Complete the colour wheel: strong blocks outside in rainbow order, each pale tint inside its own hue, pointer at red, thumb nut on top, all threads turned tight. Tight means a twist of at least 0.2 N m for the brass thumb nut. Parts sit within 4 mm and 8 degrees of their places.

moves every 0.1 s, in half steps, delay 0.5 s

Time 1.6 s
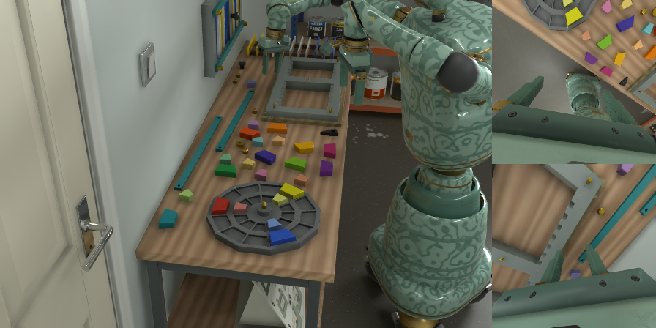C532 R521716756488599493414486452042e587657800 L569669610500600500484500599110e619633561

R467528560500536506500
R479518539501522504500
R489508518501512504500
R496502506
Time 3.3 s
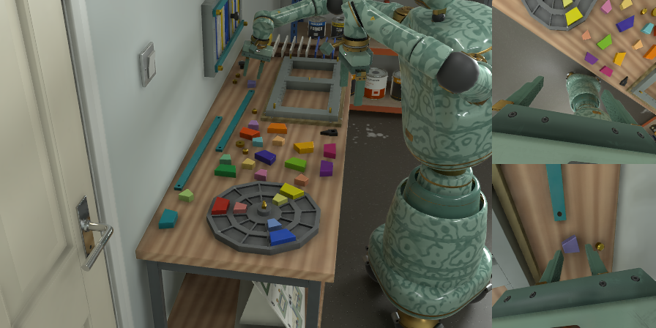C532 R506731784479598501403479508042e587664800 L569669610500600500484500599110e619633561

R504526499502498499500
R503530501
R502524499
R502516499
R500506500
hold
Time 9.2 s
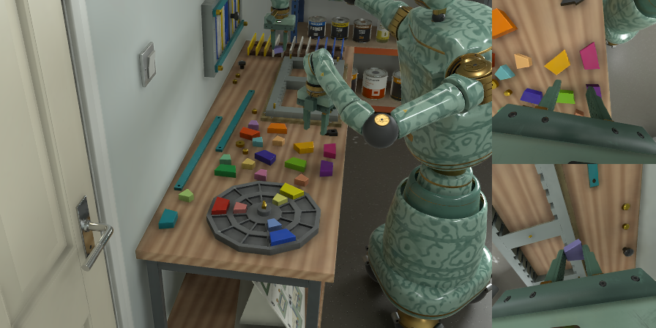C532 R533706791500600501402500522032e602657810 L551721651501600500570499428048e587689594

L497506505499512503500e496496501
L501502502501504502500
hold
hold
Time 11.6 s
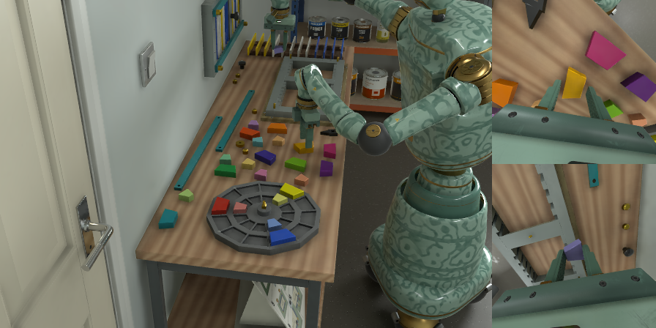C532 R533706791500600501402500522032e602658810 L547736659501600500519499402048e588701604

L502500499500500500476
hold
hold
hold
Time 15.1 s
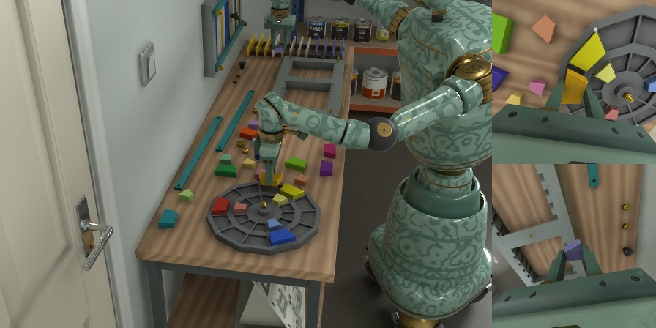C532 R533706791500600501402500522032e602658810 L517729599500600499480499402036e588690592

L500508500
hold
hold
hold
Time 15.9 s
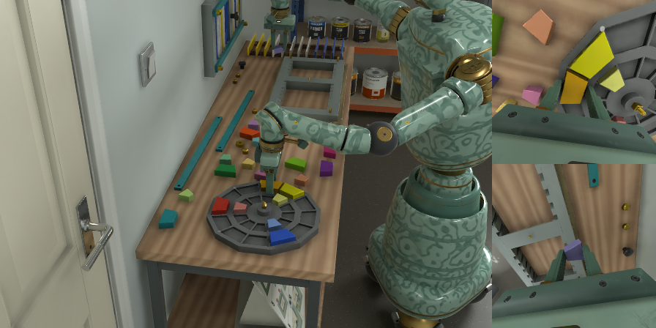C532 R533706791500600501402500522032e602658810 L517736599501600499481499402047e588693592

L523464537502514499500
L539478559502518499500
L549492576500520500500
L555500587500520500500e510510486
L558504590501520497500
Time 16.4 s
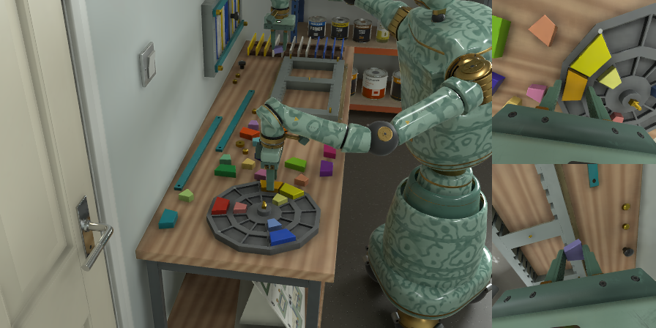C532 R533706791500600501402500522032e602658810 L519731601500600499478499402047e589692591

L556512585501522497500
L549520576501522497500
L536522557502516499500
L523516537502512499500
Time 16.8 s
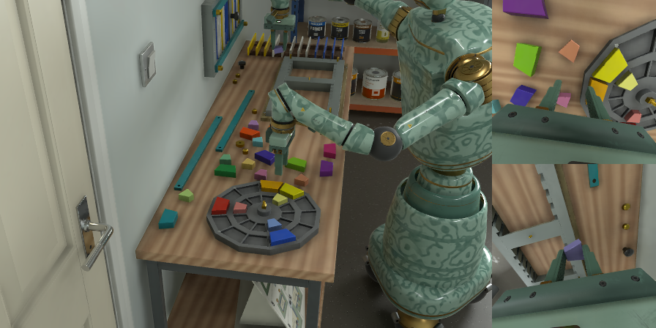C532 R533706791500600501402500522032e602658810 L528729616499600499465499406047e591695589

L512508517
L504502505
hold
hold
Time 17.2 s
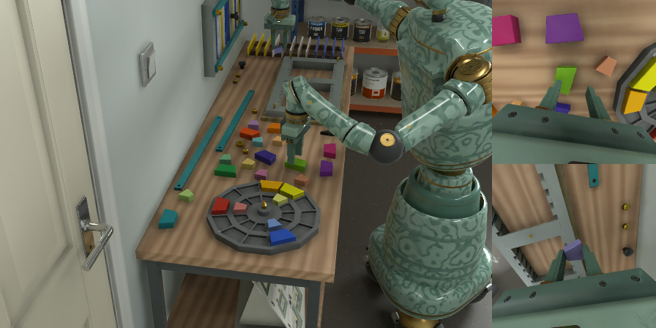C532 R533706791500600501402500522032e602658810 L537732632500600499451499413047e592699590

L502500499
hold
hold
hold
L500512500
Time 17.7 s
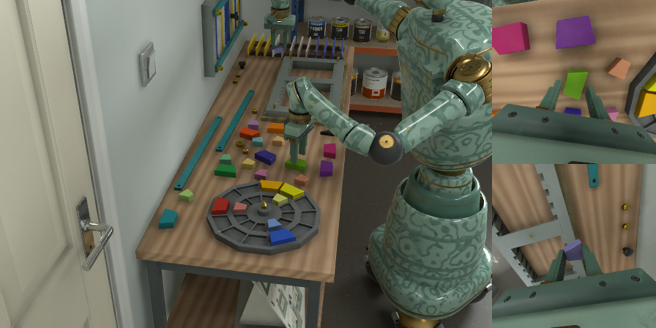C532 R533706791500600501402500522032e602658810 L539734634500600500449500414047e592700591

L499524498
L500526500498502501500
L500520500
L500510500501500502500
L502502499501500502477
L502498499500500500500
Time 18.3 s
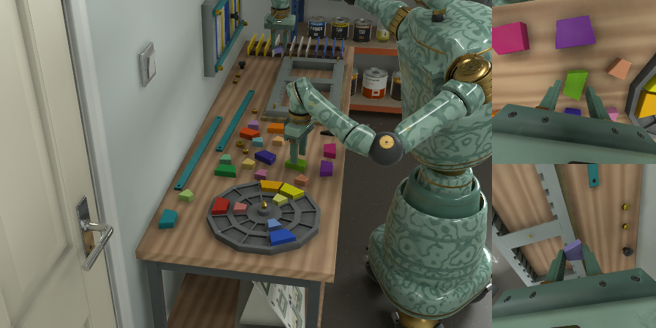C532 R533706791500600501402500522032e602658810 L539736634500600500449500414047e593702591

hold
hold
hold
hold
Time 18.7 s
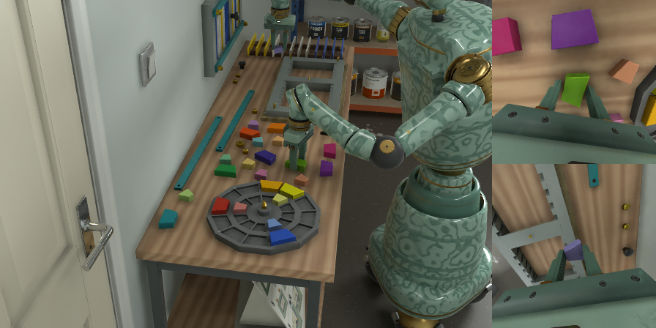C532 R533706791500600501402500522032e602658810 L538739634500600499449499414047e594704592

L500496500
L500484500
L502466499500498500500
L503448491500488500500
L502440480500474500500
L501454466500458500500
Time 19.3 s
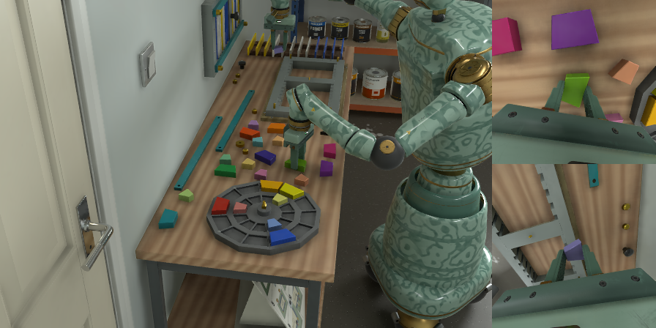C532 R533706791500600501402500522032e602658810 L539739634500600499448499414036e594704592

L500472456502444499500
L500488451502436499500
L502496449499434498500e516486467
L502498449499434498500
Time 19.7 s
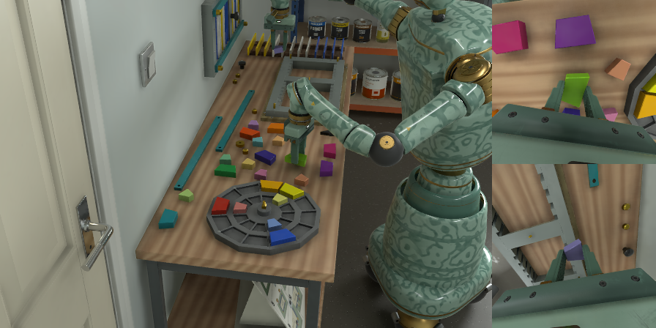C532 R533706791500600501402500522032e602658810 L539731633499600499454499411036e592696588

L501498447500434500500
L501498447500434500500
L502500449500434500500
L502500449500432500500
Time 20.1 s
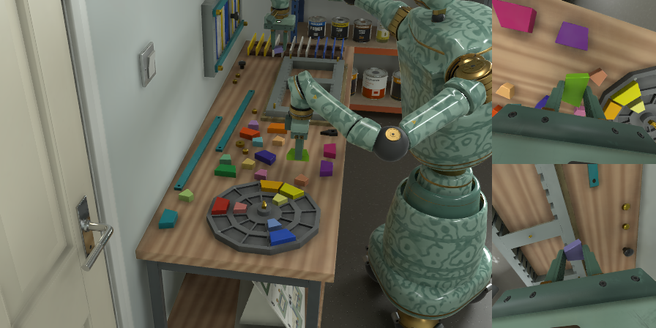C532 R533706791500600501402500522032e602658810 L539726623500600499496499400036e594690580

L501498447498432501500
L501498447498434501500
L502500449500434500500
L502504449500434500500
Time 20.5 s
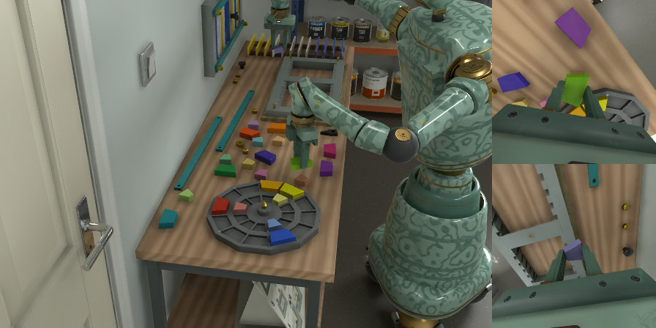C532 R533706791500600501402500522032e602658810 L539726612500600500545499411036e598687573

L501504447500434500500
L501506447500432500500
L502506449500434500500
L500506451500438500500
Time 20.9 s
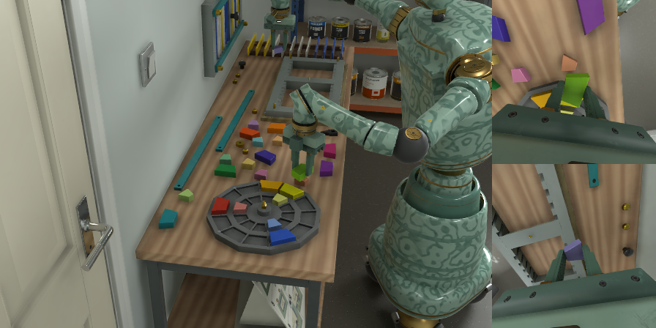C532 R533706791500600501402500522032e602658810 L539726601500600499583499444036e602683567

L502506455500444500500
L502504468500458500500
L500502481498474501500
hold
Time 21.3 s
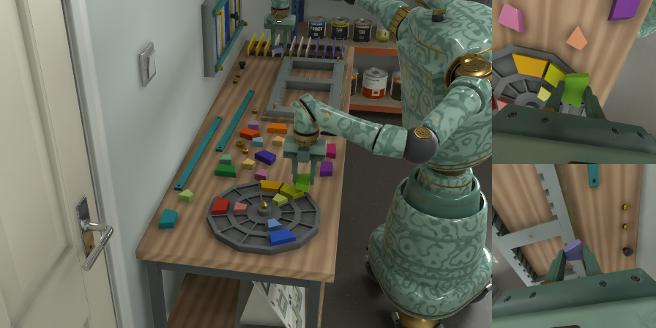C532 R533706791500600501402500522032e602658810 L539727589501600500600499492036e606681563

L501500497500498500500
hold
hold
hold
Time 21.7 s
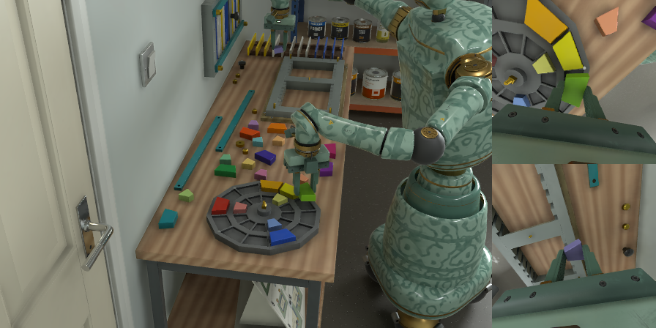C532 R533706791500600501402500522032e602658810 L539728581501600500596499529036e608680561

L501508502501498502500
L501520504501496502500
L501526502
L501528502
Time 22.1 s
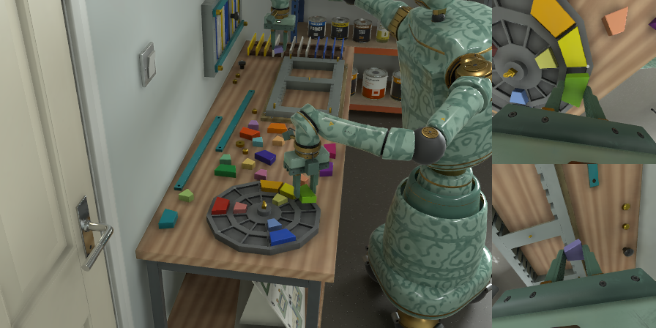C532 R533706791500600501402500522032e602658810 L539729580501600499595499531036e608680561

L501522502
L500516500500500500511
L502508499
hold
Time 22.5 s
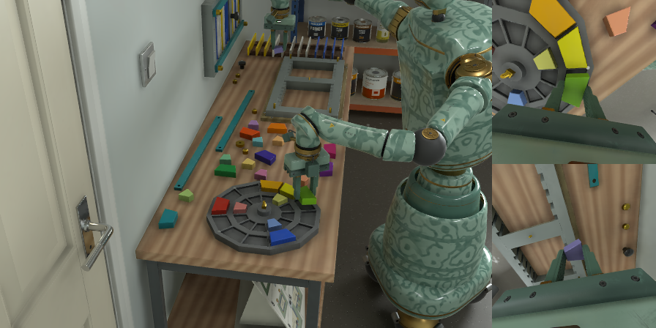C532 R533706791500600501402500522032e602658810 L539732581500600500594500533036e609682561

hold
hold
hold
L500482500
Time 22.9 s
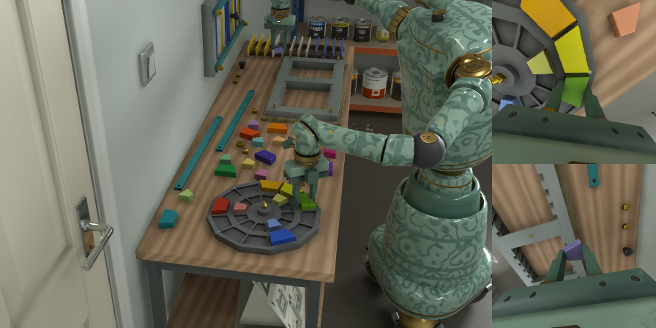C532 R533706791500600501402500522032e602658810 L539736581500600500594500533047e609684561

L500462500
L501434504500502500500
L501412510500508500500
L499402530500518500500
L496408552500526500500
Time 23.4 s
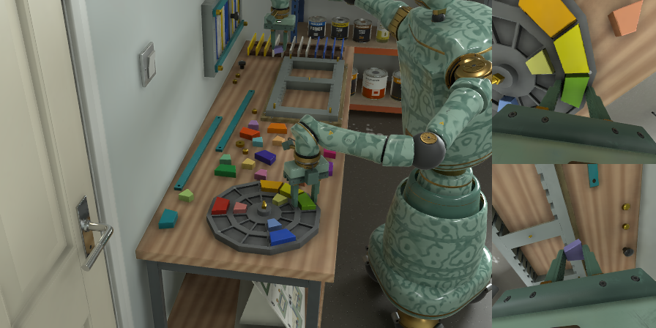C532 R533706791500600501402500522032e602658810 L539735581500600500594500533047e609683561

L495430571499532498500
L493452585501534497500
L493476591502534499500
L493492593500534500500
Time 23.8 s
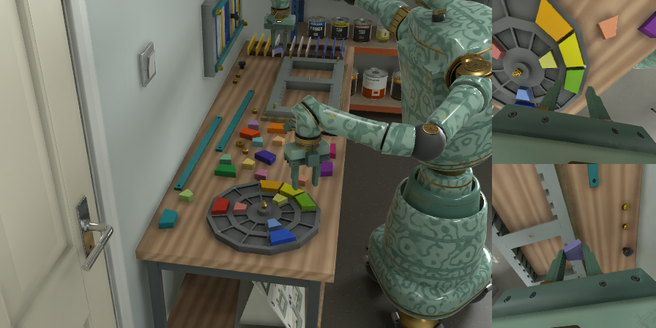C532 R533706791500600501402500522032e602657810 L539718584500600500596500527047e607675561

L495500592500534500500e461510547
L493498593501534502500
L493498593503534501500
L495500590502534499500
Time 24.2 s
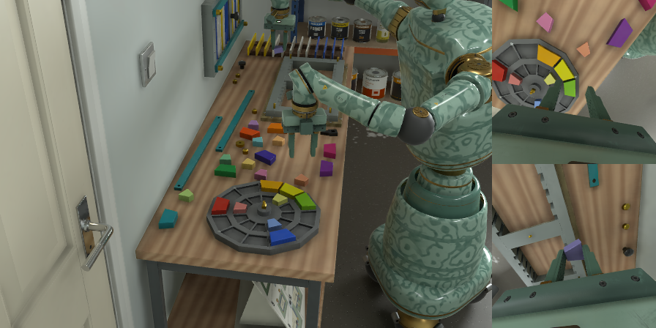C532 R533706791500600501402500522032e602657810 L537707601500600500600500502047e599669568

L495500584500534500500
L494498576501532502500
L496498556501528502500
L499500536500520500500
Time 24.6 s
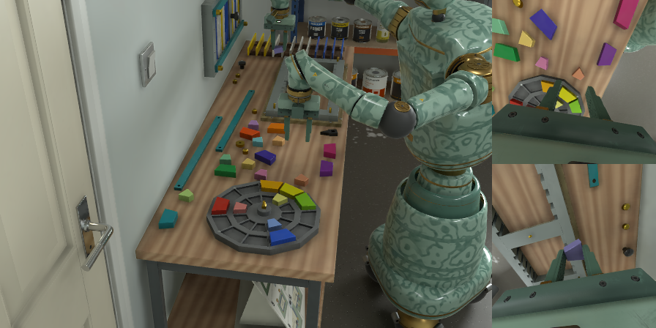C532 R533706791500600501402500522032e602657810 L536707621500600500597500476047e591670578

L501500516502510499500
L501498504
hold
hold
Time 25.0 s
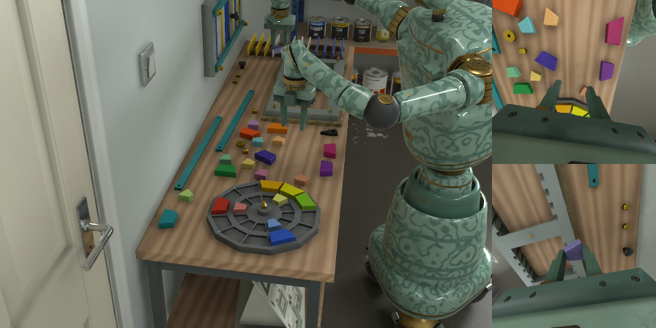C532 R533706791500600501402500522032e602657810 L534707637500600500589500454047e585671589

hold
B502503497
B505508491
B508514485
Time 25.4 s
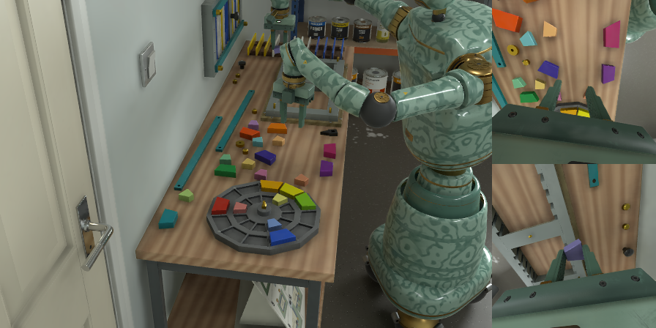C532 R533706791500600501402500522032e602657810 L534707640500600500586500450047e584671591

B511519480
B515523475
B518527470
B520531467
B521533464
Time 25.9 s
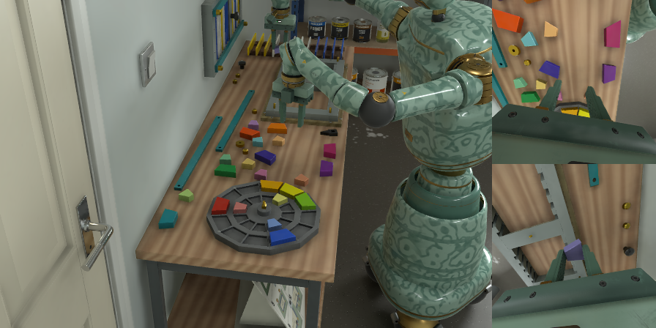C532 R534706791500600501403500524032e604657808 L532707640500600500586500448047e580671590

B522534463
B522535462
B522535462
B521533463
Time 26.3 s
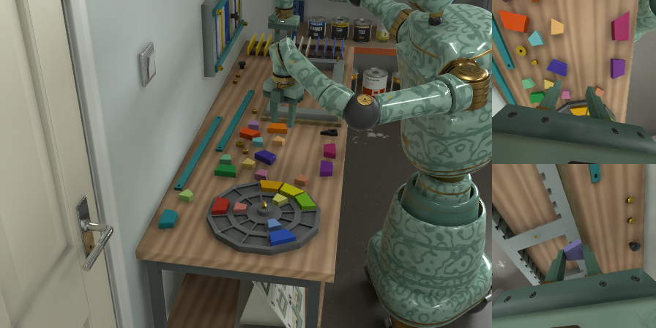C532 R537706791500600501405500532032e609657801 L524707640500600500581500441047e567671586

B520531466
B518528470
B515524474
B512520479
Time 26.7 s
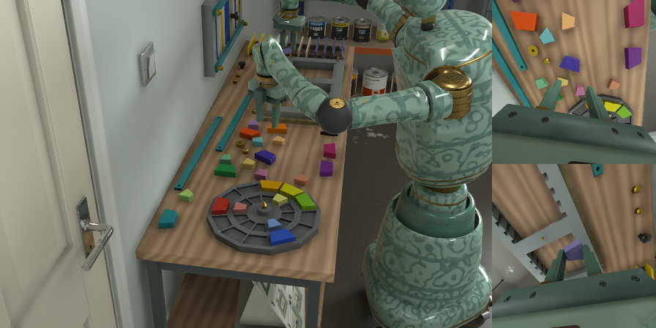C532 R543706789500600501409500542032e616657792 L512707641500600500574500433047e549671582

B509515484
B506509490
hold
hold
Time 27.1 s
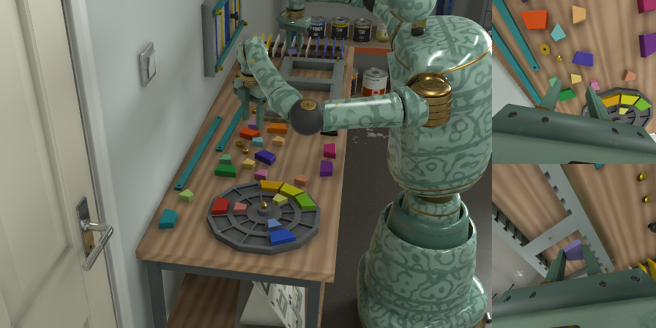C532 R547706787500600501414500551032e620657783 L502707643501600500567500426047e533671581

R503498501498500501500
hold
hold
hold
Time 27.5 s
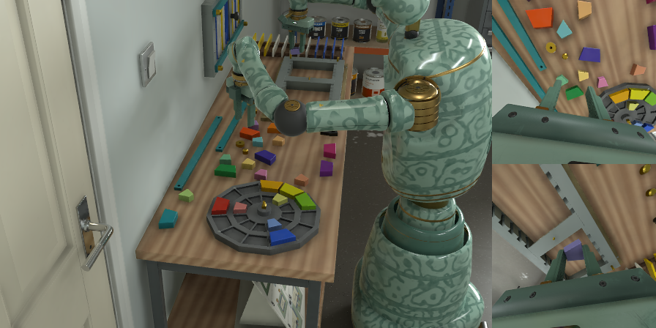C532 R549706786500600501416500554032e621657780 L498707644501600500564500423047e528671581

hold
L503504508500508500500
L504512518499518503500
L505522534497534505500
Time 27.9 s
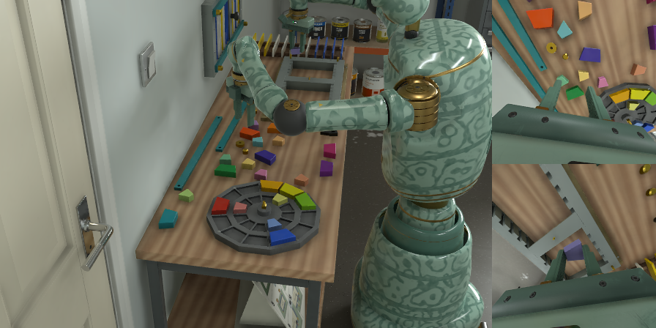C532 R549706787500600500416500554032e621657780 L498707644501600500564500423047e528671581

L506530549496546508500
L508538561497556509500
L507542565499560509500
L508542567499562509500
L508542567499562511500e525556561
